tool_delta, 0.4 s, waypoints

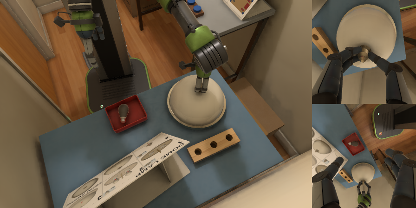R -217 538 481, 0 100 0, -3 0 100, 100, tips 0 -59 146, 12 58 147, -12 58 147. L 130 722 453, -1 100 -8, 8 8 99, 13, tips 0 17 144, 12 -13 145, -12 -15 146. Base. Camera 868, -5 89 46, 100 5 0

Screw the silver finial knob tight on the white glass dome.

R499500500499500500499t500501500i500500500m500500500 L496499499498509626487t500476487i500515494m500519492 B500500500
